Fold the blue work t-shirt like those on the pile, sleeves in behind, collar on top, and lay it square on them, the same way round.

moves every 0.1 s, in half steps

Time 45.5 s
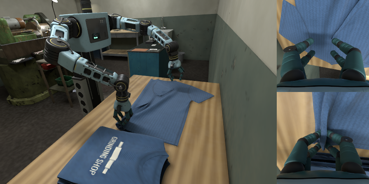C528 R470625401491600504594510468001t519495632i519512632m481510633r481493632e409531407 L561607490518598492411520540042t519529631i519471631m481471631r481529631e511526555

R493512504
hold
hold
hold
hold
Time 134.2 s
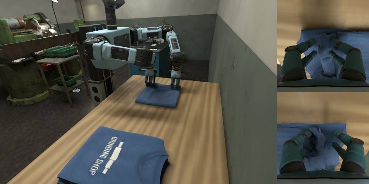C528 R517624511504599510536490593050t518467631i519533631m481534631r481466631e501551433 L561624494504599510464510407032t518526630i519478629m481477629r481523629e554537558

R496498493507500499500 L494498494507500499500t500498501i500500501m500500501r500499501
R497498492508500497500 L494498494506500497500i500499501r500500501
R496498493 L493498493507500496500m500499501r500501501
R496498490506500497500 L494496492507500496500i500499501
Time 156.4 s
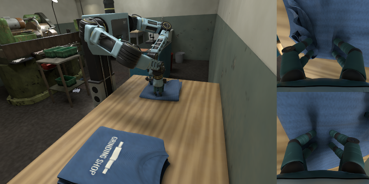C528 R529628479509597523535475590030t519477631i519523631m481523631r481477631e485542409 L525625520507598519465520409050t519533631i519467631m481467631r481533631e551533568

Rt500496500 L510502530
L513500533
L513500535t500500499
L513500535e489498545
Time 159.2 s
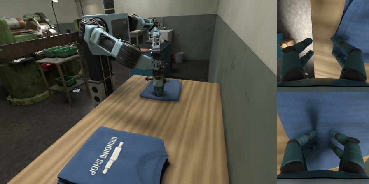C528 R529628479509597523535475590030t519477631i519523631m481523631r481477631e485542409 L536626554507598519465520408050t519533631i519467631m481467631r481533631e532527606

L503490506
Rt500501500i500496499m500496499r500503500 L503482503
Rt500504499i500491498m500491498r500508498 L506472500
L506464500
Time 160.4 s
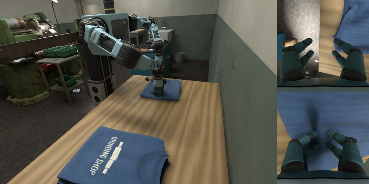C528 R529629479509597523535475590019t519482630i519517630m481517630r481483630e485542409 L539612554507598519465520408050t519533631i519467631m481467631r481533631e526523612

Ri500501500m500501500r500498501
hold
R497502500t500498501i500502500m500502500r500497501 L503498494t500495500i500505500m500505500r500495500
R497498500t500495501i500505501m500505501r500494501 L511496486
R497494500t500493501i500508501m500508501r500491501 L521494476t500495500i500505500m500505500r500495500
R497490500t500492501i500508501m500508501r500491501 L527494468t500498500i500504500m500504499r500496499
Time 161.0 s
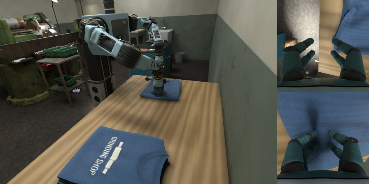C528 R529628479509597523535475590026t519479630i519521631m481521631r481480630e485542409 L541611553507598519465520408042t519529631i519471631m481471631r481529631e528523610

R499484499t500493501i500506500m500506500r500492501 L531492458497500500500t500493499i500511498m500512498r500488498
R497480497t500494501r500493501 L535490451t500498499i500504499m500504499r500496499
R497476497t500495501 L538490442t500500501i500499500m500499500r500501500
R497476500t500499500r500499500 L541490436497500500500t500503501m500495501r500505501
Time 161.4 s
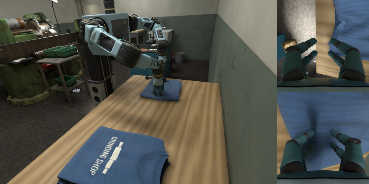C528 R529626479509597524535475590039t519471631i519527631m481527631r481472631e485541408 L547610546506598518465519408033t519525630i519476630m481477630r481523630e534524605

R497474500t500501500r500501500 L540490429
R497474500 L540490424496500501500
R497476500 L536490419e548502429
R499478499t500501500 L533492417496500501500e545500427
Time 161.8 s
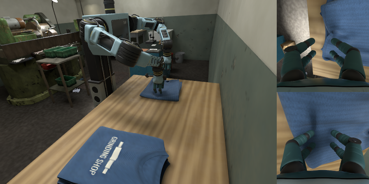C528 R529622479509597523535475590039t519472631i519527631m481527631r481472631e485539407 L554609534505598517465517408038t519527631i519473631m481473631r481527631e542525595

R493478499499500501500 L527494411
R483478494494500503500 L521498405494500500500
R467480490492500503500 L514500398494500500500
R451480487492500503500e493478482 L509500393494500500500
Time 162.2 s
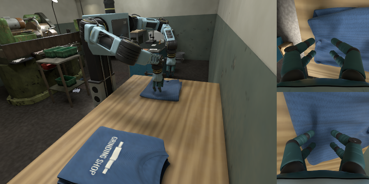C528 R527618478508597521535477591038t519473631i519527631m481527631r481473631e485537406 L558608519505599515465515408038t519527631i519473631m481473631r481527631e548526582

R435482483490500504500 L505500385494500500500
R425484481490500504500 L497500381494500500500
R422488481490500504500 L492502381494500500500
R427488483490500504500 L486504384494500500500
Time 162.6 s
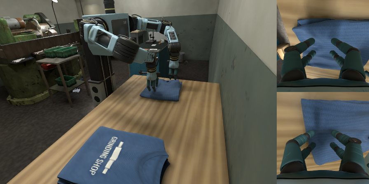C528 R517616476507598516536482592038t519473631i519527631m481527631r481473631e482534402 L559609500504599513465513407038t519527631i519473631m481473631r481527631e552529566

R436492487492500506500 L482504391494500500500
R451494490492500506500 L478504401494500500500
R463498494493500504500 L475506409494500500500
R473500496494500503500 L475508415494500500500
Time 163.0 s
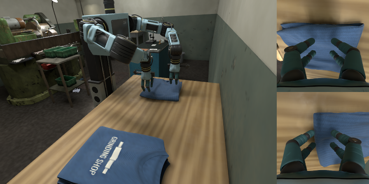C528 R509615474505599512536487592038t519473631i519527631m481527631r481473631e480533400 L556610485503599511465511407038t519527631i519473631m481473631r481527631e552532551

R477500497 L475510421
R482500499496500501500 L473512425
R483500500 L476512431497500500500
R486502500496500501500 L475512435
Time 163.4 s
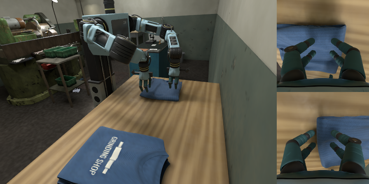C528 R505615473504599510536489593038t519473631i519527631m481527631r481473631e480533400 L553611472503600509465510407038t519527631i519473631m481473631r481527631e549534539

R489502500 L476514442496502501500
R490504501 L476514448
R493504501499500501500 L479512453496500499500
L480510460
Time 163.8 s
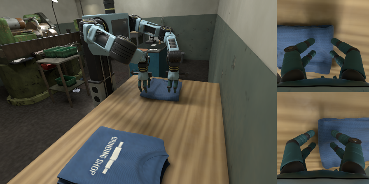C528 R503615473503600508536491593038t519473631i519527631m481527631r481473631e480533400 L549614462502600508464508407038t519527631i519473631m481473631r481527631e546537531

R496502501497500503500 L483510466
R496502501 L485508473
R497502503497500500500 L487506479
hold
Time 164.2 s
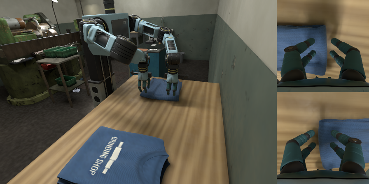C528 R503616473502600507536492593038t519473631i519527631m481527631r481473631e481534401 L546616456503600507465508407038t519527631i519473631m481473631r481527631e543538526

hold
R499500501
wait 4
L499498504
hold
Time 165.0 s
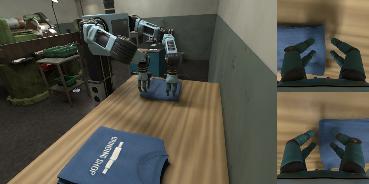C528 R503616473503600507536493593038t519473631i519527631m481527631r481473631e481534401 L546616456503600507465508407038t519527631i519473631m481473631r481527631e542538525

hold
hold
hold
R499504501 L500504503
R499510501 L500510503
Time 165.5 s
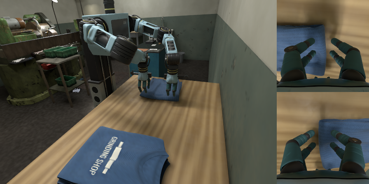C528 R503616473503600507536493593038t519473631i519527631m481527631r481473631e481534401 L546616456503600507465508407038t519527631i519473631m481473631r481527631e542538525

R499516501 L500516506
R499522501 L500522506
R497526500 L500526506
R497530500 L500530506
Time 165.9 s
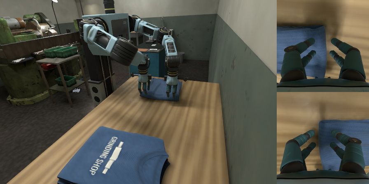C528 R503620472503600507536493593038t519473631i519527631m481527631r481473631e481536401 L546620456503600507465508407038t519527631i519473631m481473631r481527631e542539525

R497532500 L501532507
R499532501 L501534507
R499534501 L500534508
R499534501e503512508 L501534507
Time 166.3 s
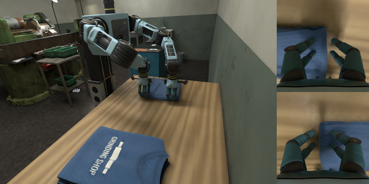C528 R503626472502600507536493593038t519473631i519527631m481527631r481473631e481538402 L547625457503600507465508407038t519527631i519473631m481473631r481527631e540542525

R497530500 L501530507
R500526500 L501528507
R499522501 L500524506
R499518501 L499518504
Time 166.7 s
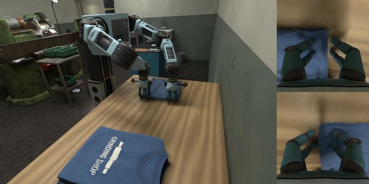C528 R503630472503600507536493593038t519473631i519527631m481527631r481473631e481540404 L547630458503600507465508407038t519527631i519473631m481474631r481527631e539544524

R497512500 L499512504
Li500499501
L500508503499500501500
Ri500501501m500500501 L500508503m500498501
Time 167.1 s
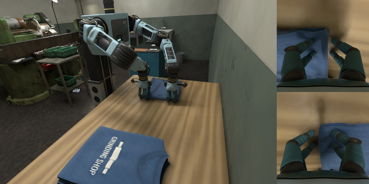C528 R503630472503600508536492593038t519473631i519527630m481527631r481473631e481541404 L547630458503600508465508407037t519527631i519474631m481474630r481527631e539544524

hold
Li500498501m500497501
Rt500502500r500502500 Lt500499500i500499501m500499501r500499500
R500506503t500506500i500496501m500495501r500505500 L500508506t500495500i500504501m500503501r500495500
R501506504i500496500m500495500r500505500 L501508507m500504501
R501508507t500506500i500496500m500495500r500505500 L501508510t500495500r500495500
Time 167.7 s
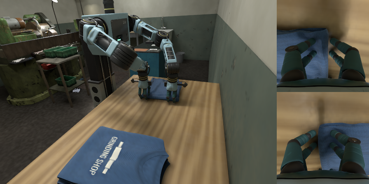C528 R503630473503600508536491593031t519477631i519525631m481525631r481476631e481541404 L547630458503600508465508407032t519524631i519476631m481476631r481524631e539544524

R501508507t500506500i500495500m500495500r500505500 Lt500495500i500505500m500504500r500495500
R500508506t500506500m500495500r500505500 L501508507t500495500i500504500m500504500r500495500
R500506506t500506500i500497501r500505500 L503508508t500495500i500504500m500504500r500495500
R500506506t500506500i500497501m500496501r500505500 L501508510t500495500i500504501r500495500
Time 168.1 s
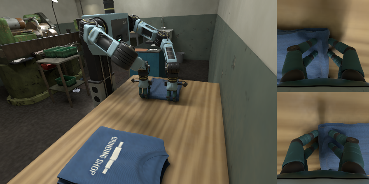C528 R503630474503600508536492593020t519484632i519520630m481521631r481481631e481541404 L548630459503600508465508407023t519518631i519480631m481480630r481519631e539544525

R501508507t500506500i500496501r500506500 L501508510t500494500m500503501r500495500
R501508507t500506500m500496501r500506500 L501508510t500494500i500504501m500503501r500494500
R501508507t500507499i500496500m500495500r500506500 L503508511t500493499i500505500m500503500r500494499
R501508507t500508499i500496500m500495500r500506499 L503508511t500498499i500505500m500504500r500493499
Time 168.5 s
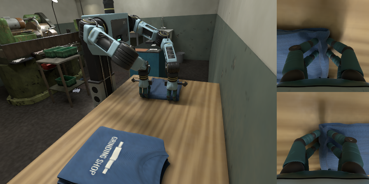C528 R504630475503600508536492593012t519488632i519517631m481518631r481485632e482541405 L548630460503600507465508407017t519515632i519482631m481482631r481516632e540544526

R503508508t500503499i500496500m500495500r500507499 L504510513i500501500m500504500r500493499
R501508507i500496500m500498500r500507499 Lm500504500r500493499
Ri500496500m500501500r500507499 Li500499500m500504500r500493499
Ri500496500r500503499 Lm500504500r500494499
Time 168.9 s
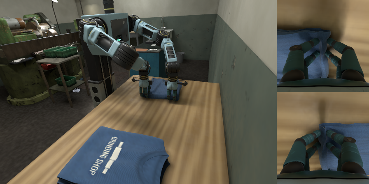C528 R504630475503600507536492593010t519489632i519515631m481516631r481487633e483541406 L548630461503600507465508407015t519516632i519484631m481485631r481512632e541544527

Rt500504499i500499500m500499500r500505498 Lr500494500
Rt500512495i500487495m500486495r500518492 Lm500499501r500494500
Rt500520490i500476488m500475488r500529484 Lt500494498i500506498m500507498r500491496
Rt500524486i500469482m500468482r500535477 Lt500485494i500519492m500520491r500479488
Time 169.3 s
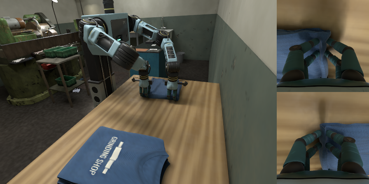C528 R504630475503600507536492593005t519491631i519513630m481512629r481491631e483542406 L548630461503600507465508407014t519514631i519485630m481485631r481510632e541544527

Rm500472484r500531479 Lt500479489i500529484m500531483r500469479
Ri500472484 Lt500481490i500529484m500531482r500468479
Li500527485
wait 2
R499502504 L500502506
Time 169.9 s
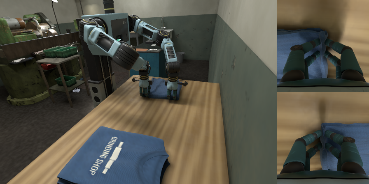C528 R504630475503600507536492593003t519492631i519511629m481511629r481492631e483542406 L548630461503600507465508407004t519509629i519489628m481488630r481508631e541544527

R499498504499500501500 L500498506
R499494504t500521488 L501494504497502500500
R500488506496500501500 L501488504496500501500
R500482506 L500482503496500501500
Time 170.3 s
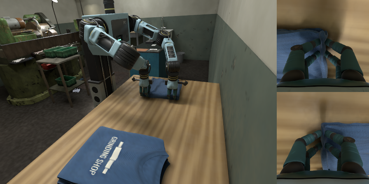C528 R504629476502600506536493593003t519492631i519511629m481511629r481492631e483541406 L549629462502600506464507407003t519509629i519489628m481488630r481508631e542544528

R499478507496500501500 L499476504496500501500
R499474507496500501500 L499474504496500501500
R497472506496500501500 L499470504496500501500
R497468506496500501500 L500468506496500501500
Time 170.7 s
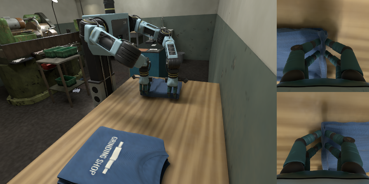C528 R504625476502600504536495593003t519492631i519511629m481511629r481492631e484540407 L549625462502600504465504407003t519509629i519490628m481488630r481508631e544542531

R500464506496500501500 L500464506496500501500
R501460507494500503500 L500460506496500501500
R500458508 L500458506494500503500
R500456508496500501500 L500454506
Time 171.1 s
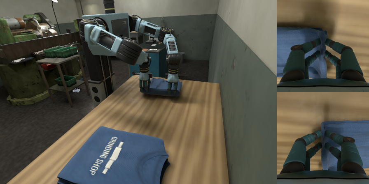C528 R504618477500600502536498593003t519492631i519511629m481511629r481492631e486537407 L549618463501600501465501406003t519509629i519490628m481488630r481508631e546539534

R500452508e513472504 L501452507
R500448508 L501448507
R500444511499500501500 L503444508
R501440513 L501440510
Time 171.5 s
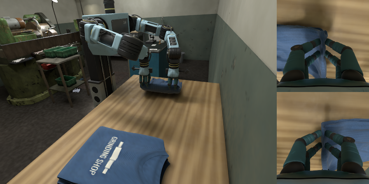C528 R505610479500600501536499593003t519492631i519511629m481511629r481492631e488532407 L549610464500600500464500407003t519509629i519490628m481488630r481508631e548535537

R503438514 L503436511
R504434516 L503432514
R504432516 L503430514
R504428516 L504428516
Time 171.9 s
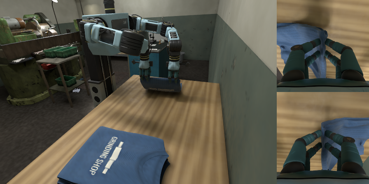C528 R506599481500600501537499593003t519492631i519511629m481511629r481492631e489528408 L550599466500600500464500407003t519509629i519490628m481488630r481508631e551530541

R504426516 L503424514
R504424516 L504424516
R503424517 L504422516
R503424517 L504422516
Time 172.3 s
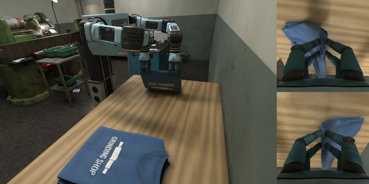C528 R506588483500600501536499593003t519492631i519511629m481511629r481492631e491523409 L551588468501600500465500407003t519509629i519490628m481488630r481508631e552525544

R504422516 L503420514
R504422516e511460511 L504420513
R503422514 L503422511
R503424514 L503422511
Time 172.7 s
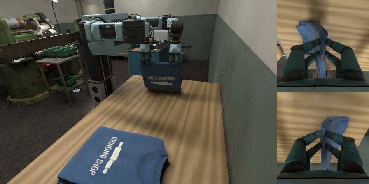C528 R507576486500600501537499593003t519492631i519511629m481511629r481492631e492517411 L552576470500600500465500407003t519509629i519490628m481488630r481508631e553519546

R503424511e504476507 L503422511e501460507
R503424511e504462510 L503422511
R500424511e504460513 L501422510
R501424513e504460513 L501424510
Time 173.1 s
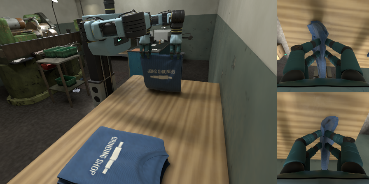C528 R508562488500600501537499593003t519492631i519511629m481511629r481492631e493511412 L553562472500600500465500407003t519509629i519490628m481488630r481508631e553513548

R500426511 L501426510
R501428510 L500428508
R501430510 L500428508
R501432510 L500430508
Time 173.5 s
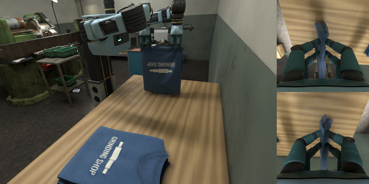C528 R509550489500600501536499593003t519492631i519511629m481511629r481492631e494506415 L553550473500600500465500407003t519509629i519490628m481488630r481508631e553508549

R500434508 L500432508
R500436508 L501434507
R500438508 L500438506e493464499
R500442506 L500440506e490458499
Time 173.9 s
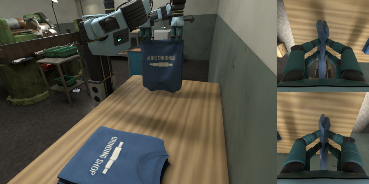C528 R509540491500600501537499593003t519492631i519511629m481511629r481492631e494501417 L554540474500600500465500406003t519509629i519490628m481488630r481508631e552503549

R500446506e493458510 L497444506e489458500
R500450506e486450508 L500448506e489458500
R499452507e487452510 L499452504e487458501
R497456506 L499456504e489464500
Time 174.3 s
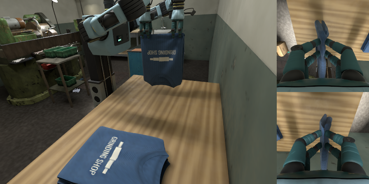C528 R510532491500600501537500593003t519492631i519511629m481511629r481492631e492494419 L554532475500600500465500407003t519509629i519490628m481488630r481508631e550496549

R499460504 L499460504e490472499
R499466504 L499464504
R497472503e492478506 L500470503
R499480501e492480503 L499480501
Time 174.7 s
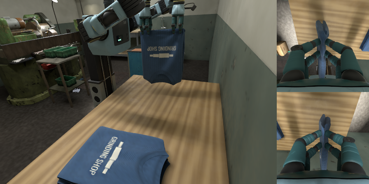C528 R510527492500600501536500593003t519492631i519511629m481511629r481492631e492490420 L554526476500600500465500407003t519509629i519490628m481488630r481508631e549492549

hold
hold
hold
hold
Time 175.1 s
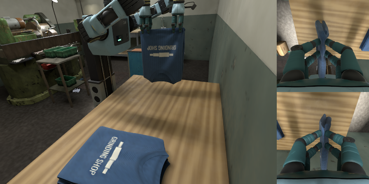C528 R510526492500600501537500593003t519492631i519511629m481511629r481492631e491488420 L554526476500600500464500407003t519509629i519490628m481488630r481508631e549491549

hold
hold
L496498499
hold
hold
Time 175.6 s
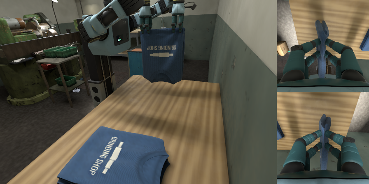C528 R510526492500600501537500593003t519492631i519511629m481511629r481492631e491488420 L554526476500600500464500407003t519509629i519490628m481488630r481508631e549491549

hold
hold
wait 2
B499497498
B497490494
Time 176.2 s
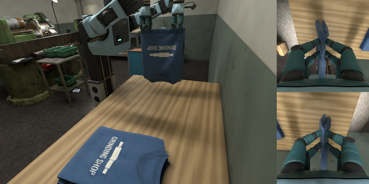C528 R510526492500600500537500593003t519492631i519511629m481511629r481492631e490488420 L554526475500600500464500407003t519509629i519490628m481488630r481508631e548491548

B495479487
R490498493 B492469481
B489459475
B487451470
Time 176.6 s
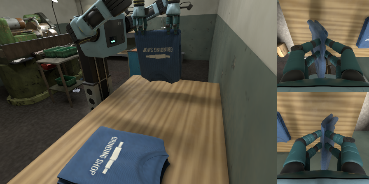C528 R499526476500600501543500591003t519492631i519511629m481511629r481492631e477488407 L541526456500600500458500409003t519509629i519490628m481488630r481508631e542491533

B485445465
B483440462
B482437460
B482435460
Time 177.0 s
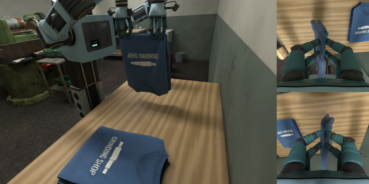C528 R477526450500600501552500585003t518492630i519511629m481511629r481492631e449488385 L517526426500600500448500414003t519509629i519490628m481488630r481508631e527491503

B482436460
B482438461
B483442464
B485447468
